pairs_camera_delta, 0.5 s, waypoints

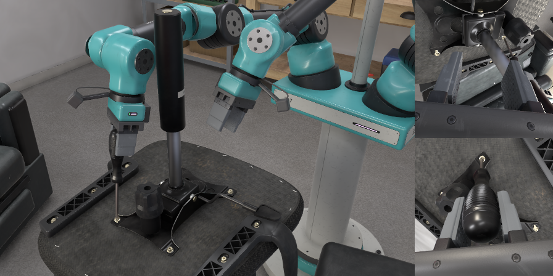R -179 17 885, -15 93 33, -43 -36 83, 33. L 33 -32 901, -42 88 24, -54 -2 -84, 49. Camera 1450, 0 -85 -53

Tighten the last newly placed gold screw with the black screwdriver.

R: position x=+3 y=-3 z=-1 rotation rx=-4.7 ry=+29.5 rz=+9.7 grip=-33 | L: position x=+0 y=+0 z=+0 rotation rx=-0.1 ry=-0.1 rz=+0.1
